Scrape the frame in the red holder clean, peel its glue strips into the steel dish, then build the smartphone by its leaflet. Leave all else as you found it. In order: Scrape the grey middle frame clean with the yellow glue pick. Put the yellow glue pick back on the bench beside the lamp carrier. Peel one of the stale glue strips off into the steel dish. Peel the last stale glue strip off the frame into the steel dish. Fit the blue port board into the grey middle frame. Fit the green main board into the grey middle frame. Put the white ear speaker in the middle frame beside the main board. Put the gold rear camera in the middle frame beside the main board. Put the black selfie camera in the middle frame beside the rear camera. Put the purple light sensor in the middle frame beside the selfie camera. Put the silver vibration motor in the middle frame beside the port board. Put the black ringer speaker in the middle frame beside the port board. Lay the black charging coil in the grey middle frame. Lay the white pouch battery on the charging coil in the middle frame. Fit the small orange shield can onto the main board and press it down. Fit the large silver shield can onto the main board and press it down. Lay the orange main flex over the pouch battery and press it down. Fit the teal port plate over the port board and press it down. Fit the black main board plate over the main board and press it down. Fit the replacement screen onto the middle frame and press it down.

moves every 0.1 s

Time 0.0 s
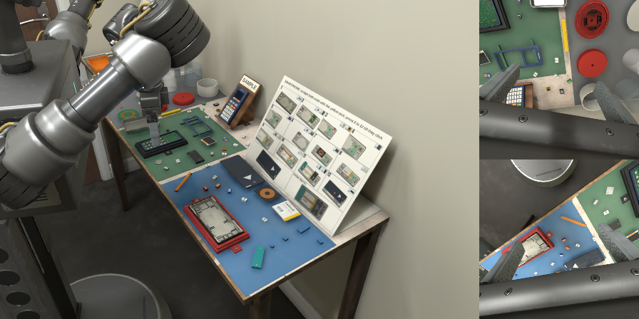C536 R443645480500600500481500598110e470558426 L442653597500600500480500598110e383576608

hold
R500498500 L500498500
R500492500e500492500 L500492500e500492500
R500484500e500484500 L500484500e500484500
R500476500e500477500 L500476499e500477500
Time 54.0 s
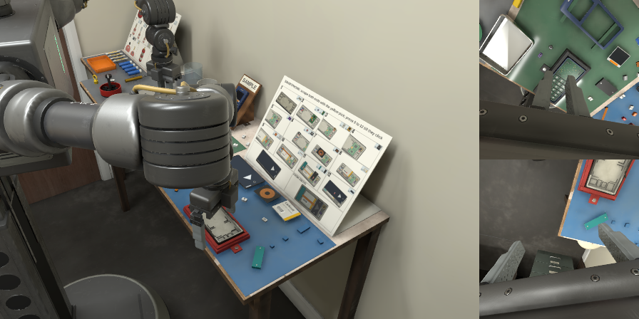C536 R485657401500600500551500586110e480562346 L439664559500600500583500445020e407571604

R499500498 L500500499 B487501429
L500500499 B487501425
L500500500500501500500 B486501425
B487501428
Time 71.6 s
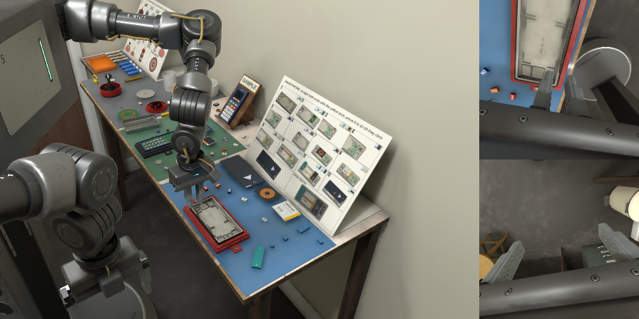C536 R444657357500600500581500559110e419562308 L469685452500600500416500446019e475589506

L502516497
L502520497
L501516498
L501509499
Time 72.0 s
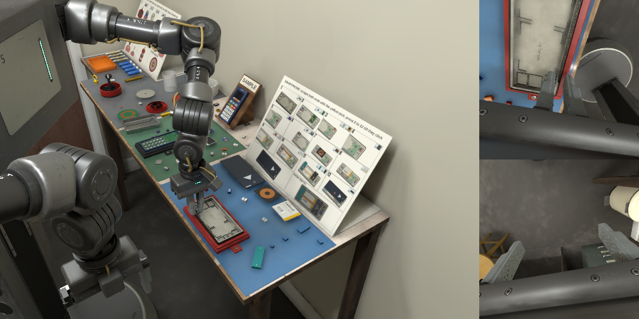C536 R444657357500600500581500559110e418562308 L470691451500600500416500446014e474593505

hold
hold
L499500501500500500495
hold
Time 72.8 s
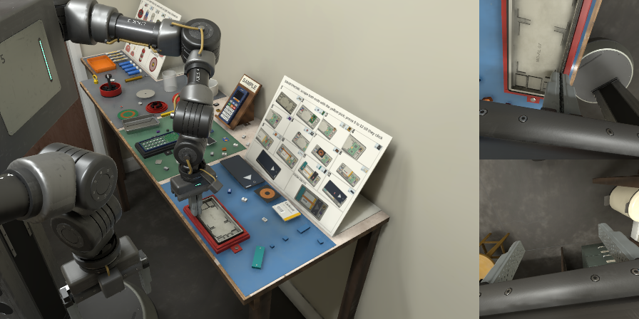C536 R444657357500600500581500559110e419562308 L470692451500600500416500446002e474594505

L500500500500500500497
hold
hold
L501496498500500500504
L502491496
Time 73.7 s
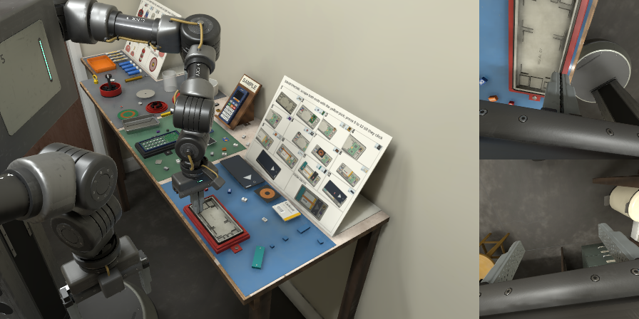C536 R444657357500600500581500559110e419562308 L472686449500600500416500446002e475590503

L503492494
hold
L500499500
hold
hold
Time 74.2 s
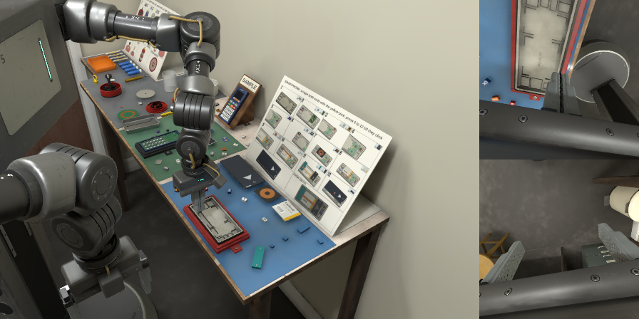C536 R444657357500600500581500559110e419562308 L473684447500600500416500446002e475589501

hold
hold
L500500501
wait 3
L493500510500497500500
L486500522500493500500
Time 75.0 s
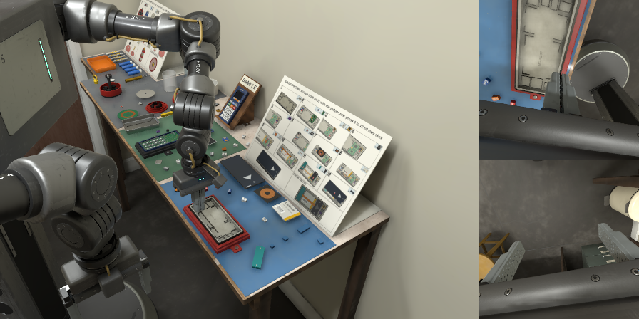C536 R444657356500600500581500559110e419562308 L472684448500600500417500445002e475589502

L477500537500488500500
L474499545500484500500e502498540
L475499549500482500500e501493542
L481499548500482501500e498494541
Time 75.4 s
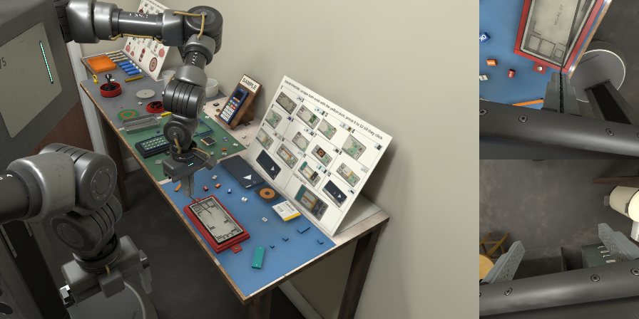C536 R444657357500600500581500559110e418563308 L463684464501600500429500430002e475588517

L489499546500481501500e496495544
L496500546500480501500
L502501548500480500500
L506499551501481500500
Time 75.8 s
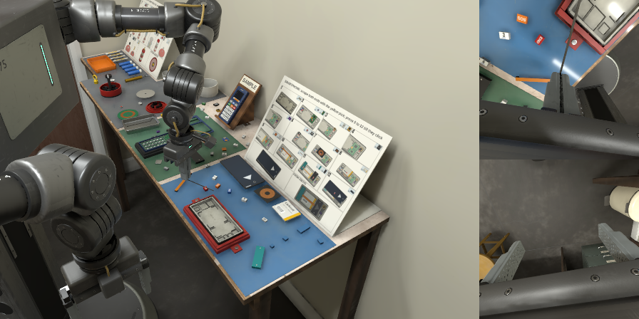C536 R444657356500600500581500559110e418563308 L461684482500600499449499414002e473587535

L508500555501481500500
L509500558500481500500
L505501559500483500500
L499501559500486500500
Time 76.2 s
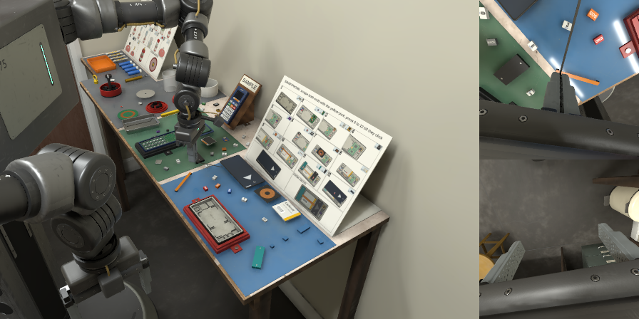C536 R444657357500600500581500559110e418563308 L464684504500600500472500404002e465587558

L493500559500487500500
L489499559500488500500
L486499558501488500500
L482500557501488500500
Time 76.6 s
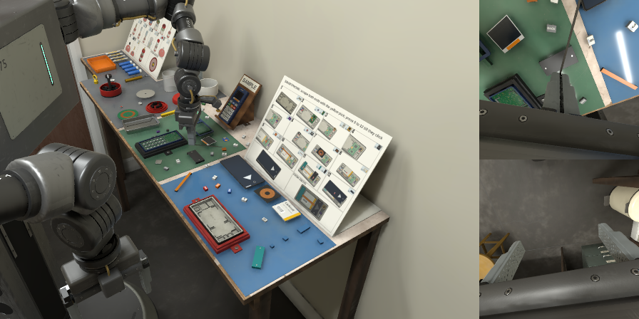C536 R444657357500600500581500559110e418563308 L461684527500600500489500401002e449586579

L475500553500489500500
L467500549500489500500
L460500543500489500500
L456500540501490500500
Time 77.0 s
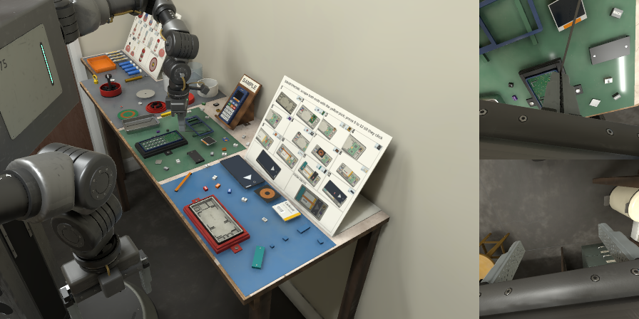C536 R444657357500600500581500559110e418563308 L449684546500600500504500400002e428586596

L454500537500490501500
L453500537500490501500
L451500533500489500500
L447500528500488500500
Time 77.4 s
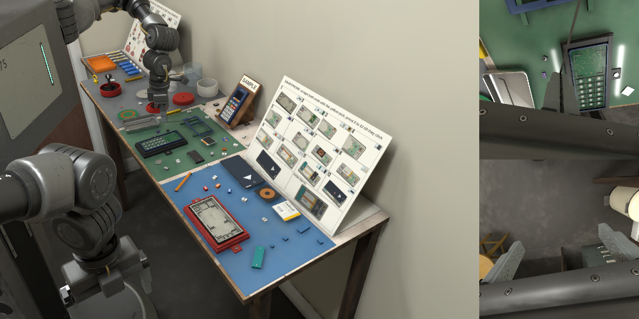C536 R444657357500600500581500559110e418563308 L431684560500600500518500402002e402586606

L444500518500487500500
L442500511500486500500e433496504
L443500506500486500500e434496499
L446502504500487500500e436496495
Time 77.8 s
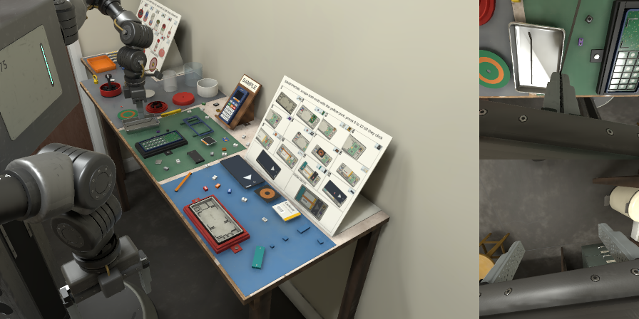C536 R444657357500600500581500559110e418563308 L412684566500600500533500406002e376584608

L462509502500491500500e462495496
L480517501500495500500e489497498
L494515501500498501500
hold
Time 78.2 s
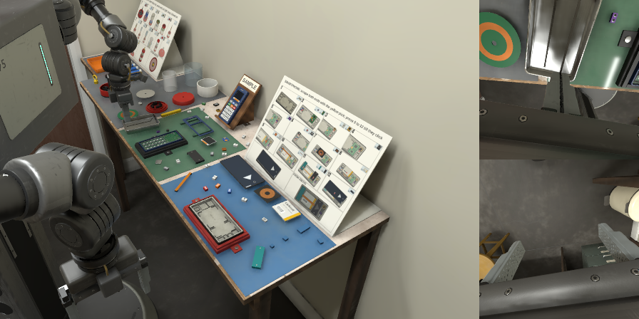C536 R444657357500600500581500559110e418562308 L399688567500600500543500410002e367583607

L500501500
hold
hold
hold
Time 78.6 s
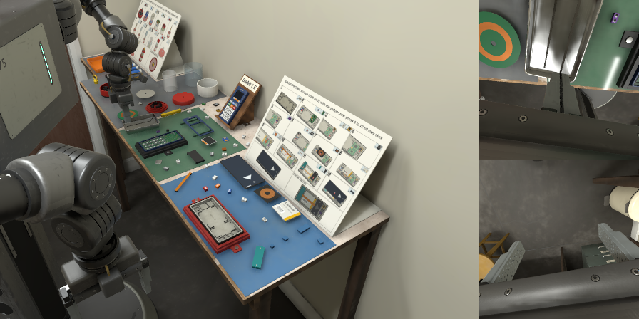C536 R444657357500600500581500559110e418562308 L398689567500600500543500410002e367583607

L494504497500499500500e502497501
L488507494e504495502
L487511493500499500500e510496501
L493513496e511500503
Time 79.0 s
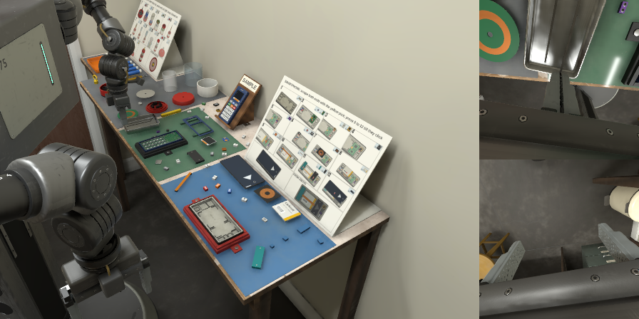C536 R444657357500600500581500559110e418563308 L395691565500600500544500410002e369582608

L497515499e515502501
L500514500e515503502
L499511500
L498510500499500501511
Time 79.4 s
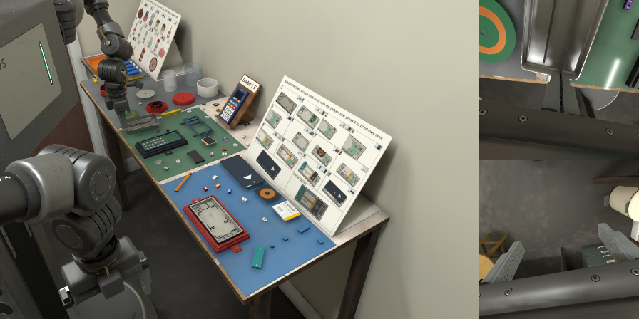C536 R444657356500600500581500559110e418563308 L395694565501600501544501410002e373582608

hold
hold
hold
L500509500
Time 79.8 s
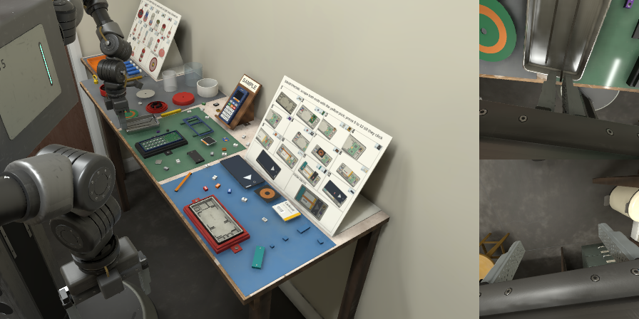C536 R444657356500600500581500559110e418563308 L395694565501600501544500410010e372582608

L500501500
L500492500e502492499
L500484500
L499480500
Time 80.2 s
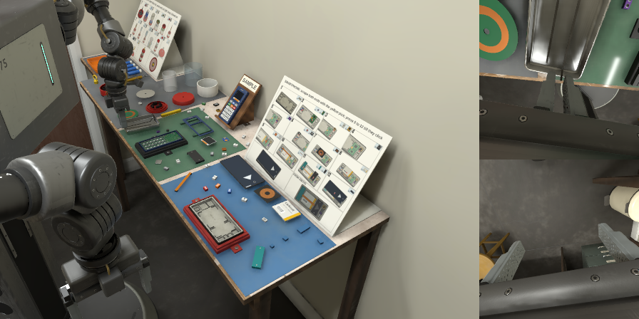C536 R445657357500600500581500559110e418562308 L395691565500600500544500410013e372580608

L499486500
hold
hold
L501500501
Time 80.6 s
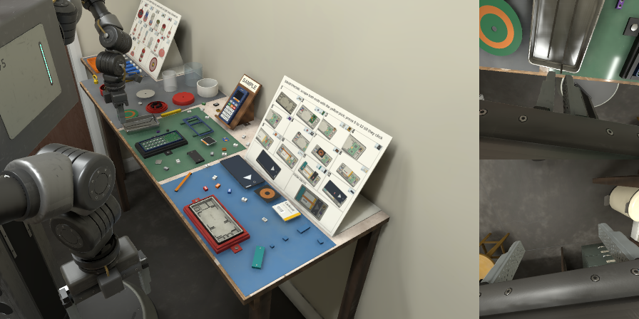C536 R444657356500600500581500559110e418562308 L394687565500600500544500410013e370578608

hold
hold
L507504502500499500500
L515508506
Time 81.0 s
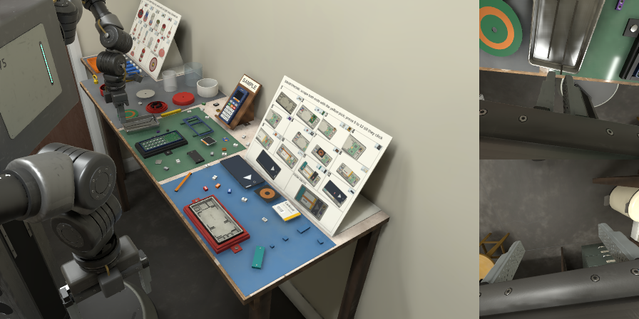C536 R444657356500600500581500559110e418562308 L395688565500600500545500411013e370578608

L519512507500498500500
L516513506
L509514503
L503514501
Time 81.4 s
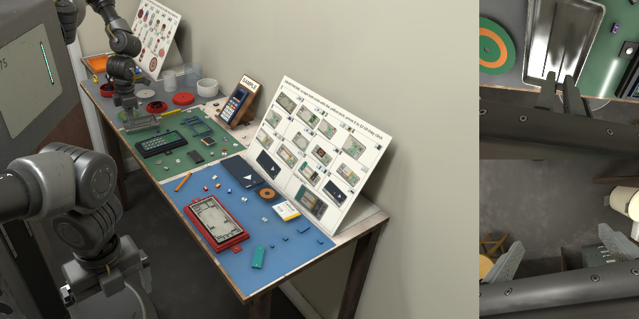C536 R445657357500600500581500559110e418562308 L401693567500600500546500411013e378581608

L499514500
L499513500
L500508501
hold
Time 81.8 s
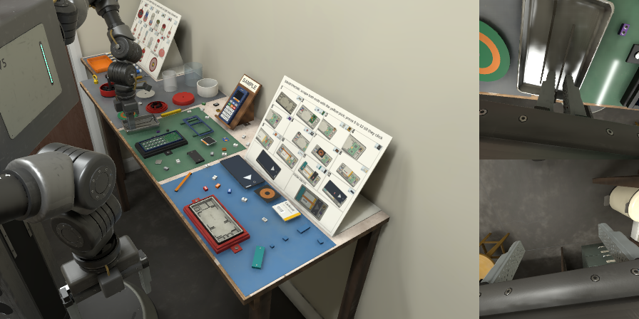C536 R444657357500600500581500559110e418562308 L401698567500600500546500411013e382583608

L500500500
L500500500500500500497
hold
L500500500
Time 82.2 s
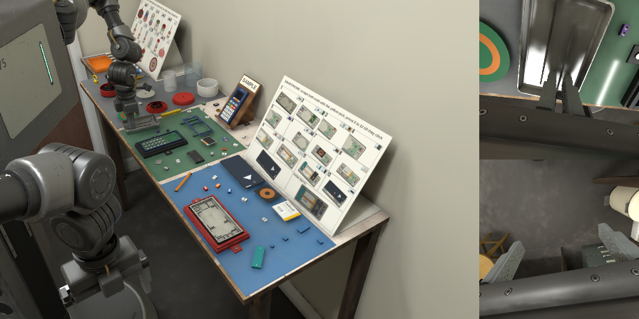C536 R444657357500600500581500559110e418562308 L401698567500600500546500411009e382582608

L500500500500500500497
hold
L500500500500500500497
hold
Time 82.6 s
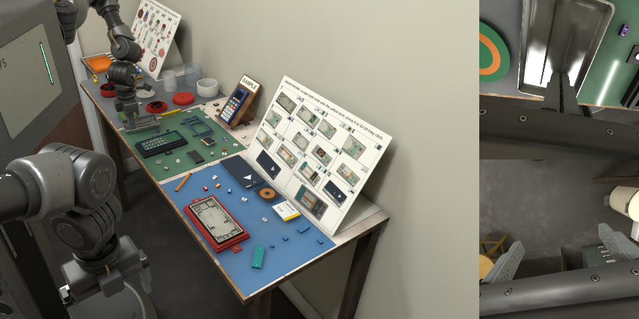C536 R444657357500600500581500559110e418562308 L401697567500600500546500411001e382582608

hold
hold
L503499501e505498500
L506498503500500500507e505497500
L508500504e508498501
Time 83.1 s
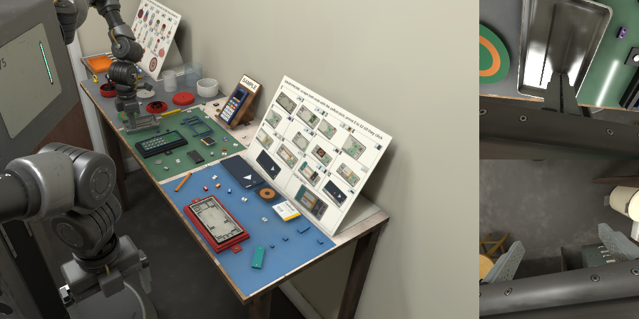C536 R444657357500600500581500559110e418562308 L402697568500600500546500411001e383582608

L508502504
L505503503
L503501502500500499511
hold
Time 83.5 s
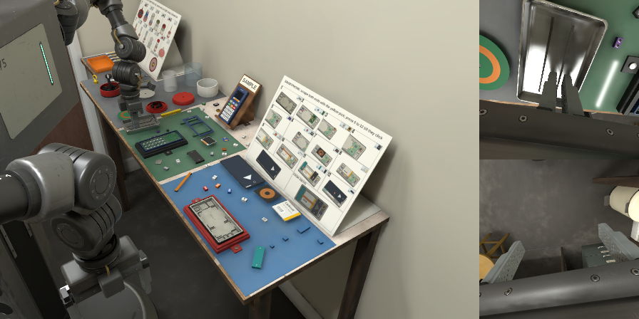C536 R444657357500600500581500559110e418562308 L404698569500600500546500411013e384582608

L500499500
L500491501
L500481500
L499475500
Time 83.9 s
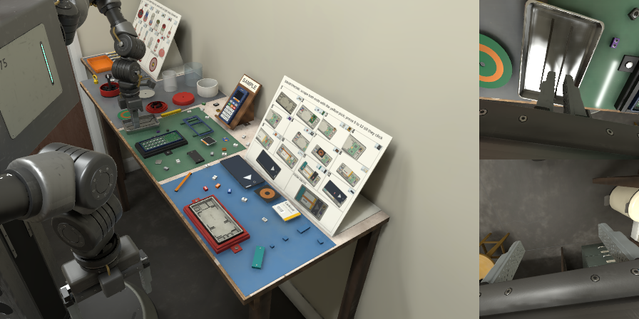C536 R445657357500600500581500559110e418562308 L405694569500600500546500411013e381580608

L499476499
L500485500
L501494500
hold
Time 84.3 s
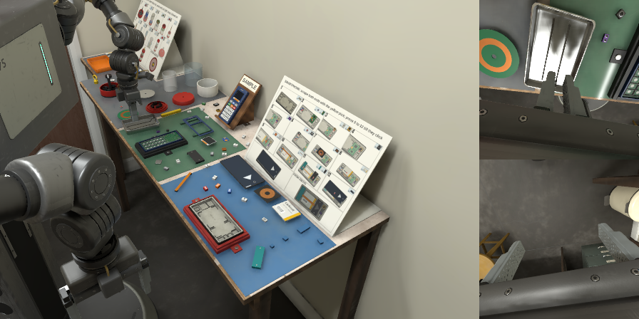C536 R444657357500600500581500559110e418562308 L404688569500600500546500411013e377577608

hold
L499500500
L505497501501502500500
L515493503501506500500
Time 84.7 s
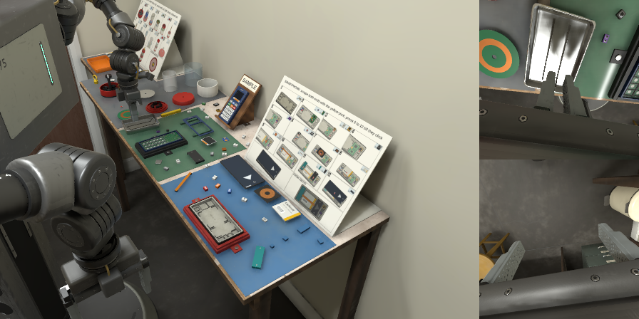C536 R444657357500600500581500559110e418562308 L405688569500600500546500411013e377577608

L532492506500513500500
L547496510500520501500
L557499510500524501500
L562500508500526500500
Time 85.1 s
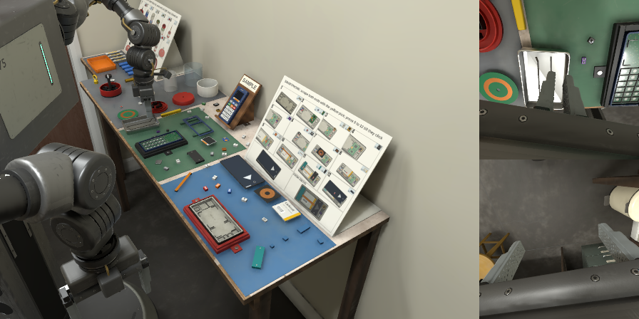C536 R444657357500600500581500559110e418562308 L421686572500600500524500403013e386580608

L561500501500528500503
L557500492500530500500
L553500480500532500500
L548500471500535499500
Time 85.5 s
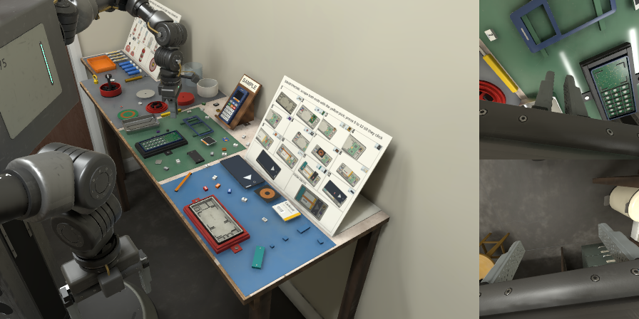C536 R444657357500600500581500559110e418562308 L443686570499600499484499401016e404587605

L546500469501537499500e553511482
L549499473501537499500e551507480
L554499480501537500500
L557500485500536500500
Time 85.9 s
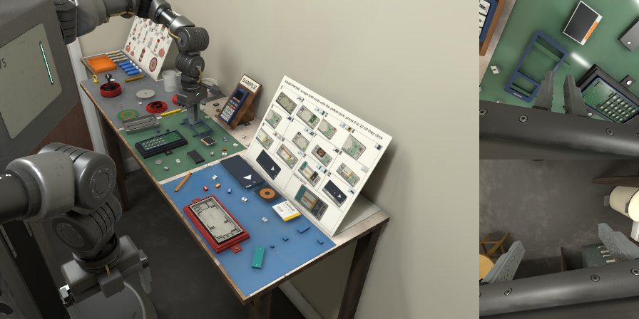C536 R444657357500600500581500559110e418562308 L462686559500600500439500421016e424591598

L559501488500535500503
L559502489500535500500
L547508491500528500500
L528517495500516499500
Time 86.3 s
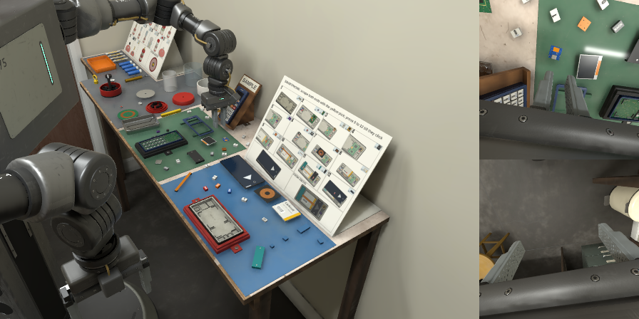C536 R444657357500600500581500559110e418562308 L484687555499600500411499455019e440593587

L510520499
L501513501
hold
L499500500500500500500
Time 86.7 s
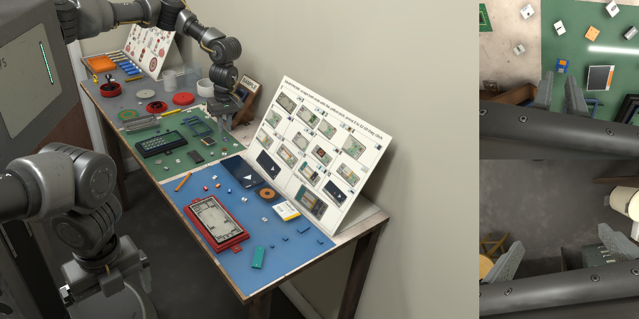C536 R444657357500600500581500559110e418562308 L487692554500600500409500459019e442596585

hold
hold
L501507496500500500497
L502514492
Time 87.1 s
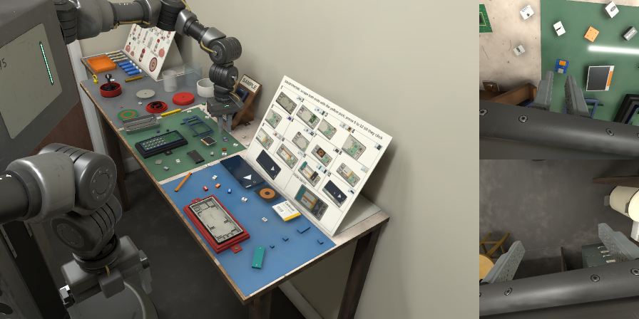C536 R444657357500600500581500559110e418562308 L487693554500600500409500459019e442596584

L501517492
L501514496
L500508500
L500503500
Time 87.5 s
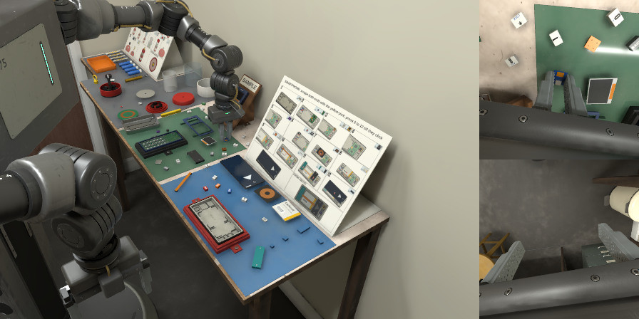C536 R445657357500600500581500559110e418562308 L487698552500600500409500459016e444599582

hold
L500500500500500500497
hold
L500500500500500500497
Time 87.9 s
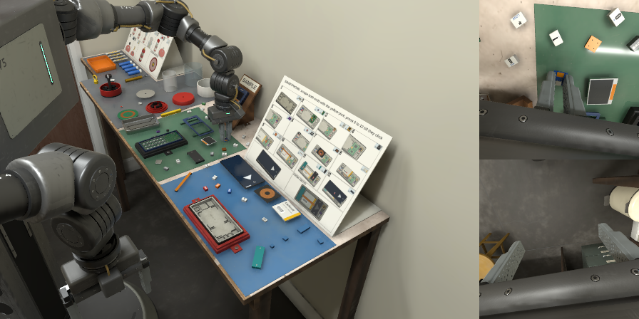C536 R444657357500600500581500559110e418562308 L487698552500600500409500459013e444599582

hold
L499500500500500500497
hold
hold
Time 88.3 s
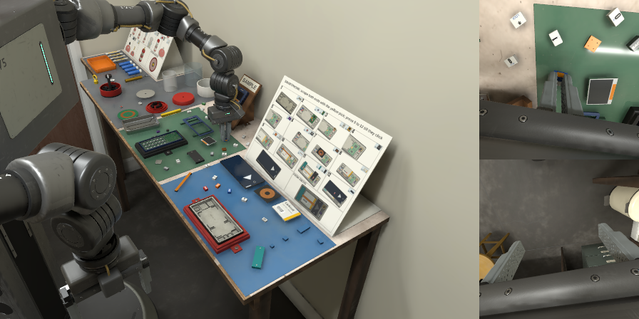C536 R444657357500600500581500559110e418562308 L487698552500600500409500459008e444599582

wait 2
L500487500
L500474498
L499465486500499499500
L496469472500498500500
